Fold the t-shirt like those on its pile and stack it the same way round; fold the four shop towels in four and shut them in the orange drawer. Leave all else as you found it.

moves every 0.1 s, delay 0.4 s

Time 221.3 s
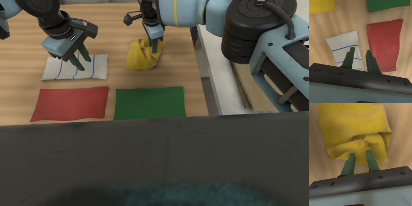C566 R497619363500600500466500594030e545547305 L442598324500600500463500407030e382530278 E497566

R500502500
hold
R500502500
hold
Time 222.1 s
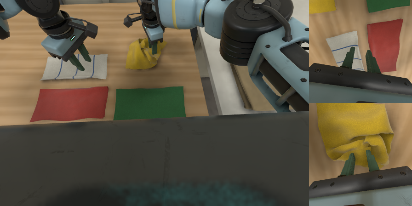C566 R497620363500600500466499594030e545548305 L442598324500600500463500407030e382530278 E497566

R500502500
hold
hold
R500502500
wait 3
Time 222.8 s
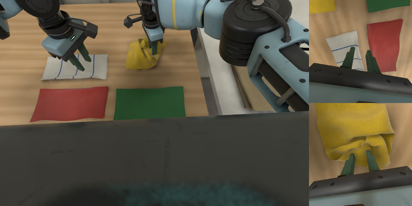C566 R497621363500600500466499594030e545548305 L442598324500600500463500407030e382530278 E497566

hold
R500501500
R500502500
hold
R500502500
hold
R500503500
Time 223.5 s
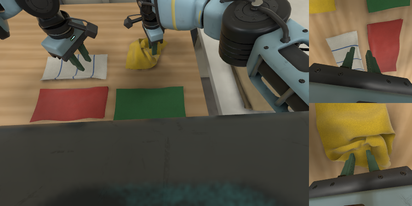C566 R497621363500600501466499594030e544549305 L442598324500600500463500407030e382530278 E497566

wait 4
R501502500499500500493
R501503500
hold
hold
R500503499500500499496
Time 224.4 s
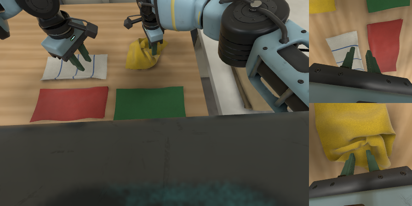C566 R497622364500600501466499594030e544549305 L442598324500600500463500407030e382530278 E497566

hold
R500503499499500500493
hold
R501503499500500500496
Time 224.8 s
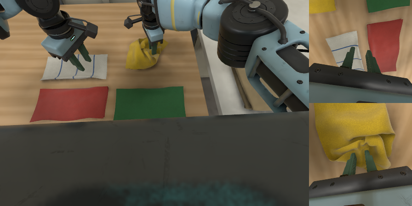C566 R497622364500600500466499594020e544549305 L442598324500600500463500407030e382530278 E497566

hold
R501503500499500500497
hold
hold
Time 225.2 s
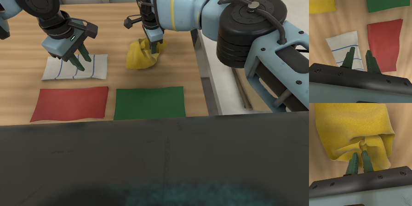C566 R497622364500600500466500594009e543549304 L442598324500600500463500407030e382530278 E497566

hold
hold
hold
hold
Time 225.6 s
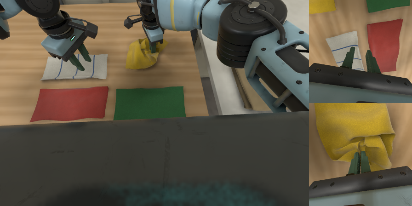C566 R497622364500600500466500594005e543549305 L442598324500600500463500407030e382530278 E497566

hold
R500504500
hold
R501503500
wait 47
R501497500
R501494500
R503488500
R505482498501500499500
R507480497
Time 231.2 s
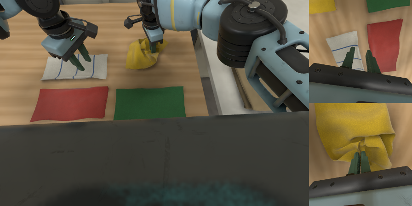C566 R497622364500600500466500594005e544549305 L442598324500600500463500407030e382530278 E497566

R509482495
R511484494499500500500
R513485494 L500500500
R515487493
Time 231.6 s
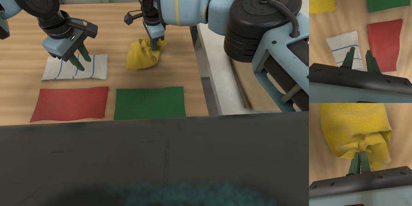C566 R498617363500600501466500594005e547545306 L442598324500600500463500407030e382530278 E497566

R515488492
R513492493
R509494496
R504498498
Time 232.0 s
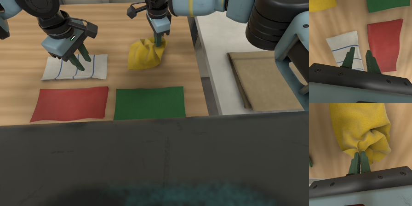C566 R503609361501600500466500594005e556539307 L442598324500600500463500407030e382530278 E497566

hold
R500500500
hold
R500500500500500501500
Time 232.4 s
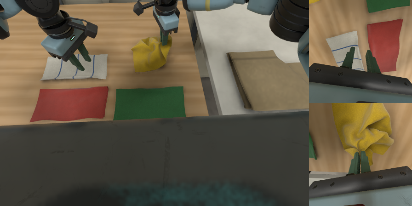C566 R509605358501600501466500594005e565535307 L442598324500600500463500407030e382530278 E497566

R501501500499501504500 L501501500500501500500
R502501500498501507500 L503502501
R502502500497502511500 L507503502500502500500
R503502500496503514500 L510504503500503500500
R503502500495503515500 L512505505500503500500
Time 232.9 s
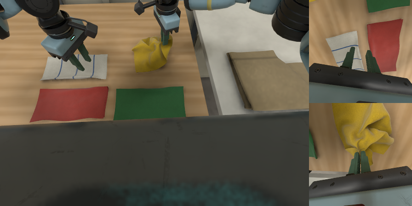C566 R509605358500600500466500594005e566535307 L442598324500600500463500407030e382530278 E497566

R502501500495503516500 L514505505500503500500
R501501500495503516500 L515506505500503500500
R500501500495503516500 L517507506501503500500
R499500499496503515500 L518507507501503500500
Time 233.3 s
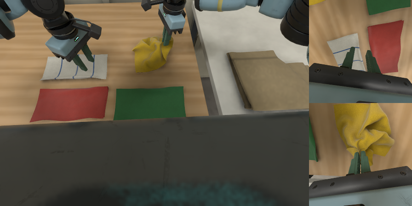C566 R510605358485599496469499595005e573538307 L444599325500600500460500408030e384530280 E497566

R499499500496503515500 L520508507500503500500
R499499500497502512500 L525509509500503500500e523503515
R499500500498502508500 L530511511500503500500e527503516
R499499500499501504500 L533511513500503500500e530506516
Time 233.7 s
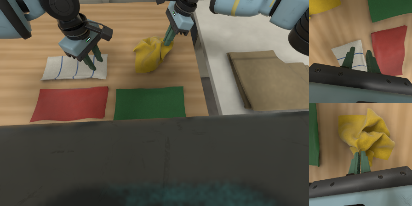C566 R510605358462592490474499596005e581545306 L451601327500600500456500410030e389532284 E497566

L535512513500503500500e532509515
L536513513500503500500e536510515
L535512513e536509513
L529510511500502499500e529508509
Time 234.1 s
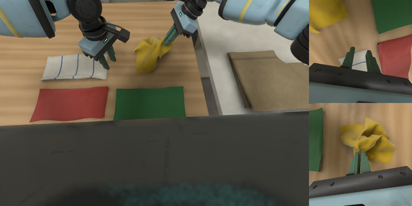C566 R510605358446583488477499597005e586550304 L462605331500600500452500413030e399534291 E497566

L520507508
L510503504
L503501501501500500500
hold
